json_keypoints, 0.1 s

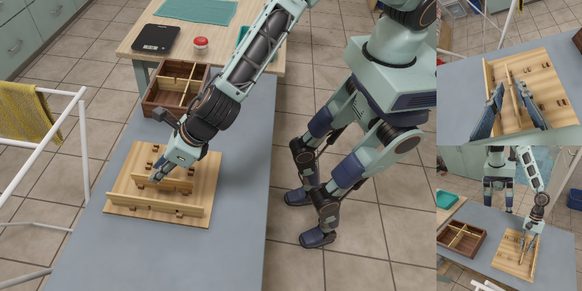R 722 212 97, 50 -17 -85, -32 -95 0, 30. Base. Camera 663 674 720, -13 -64 -76, -98 17 2
{"arm": {"points": [662.2, 232.1, 198.6, 730.1, 235.4, 96.6, 714.1, 188.0, 96.7]}, "base": [0.0, 0.0, 0.000]}

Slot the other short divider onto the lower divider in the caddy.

{"arm": {"points": [661.8, 230.0, 182.2, 730.5, 233.5, 80.7, 714.5, 186.1, 80.6]}}
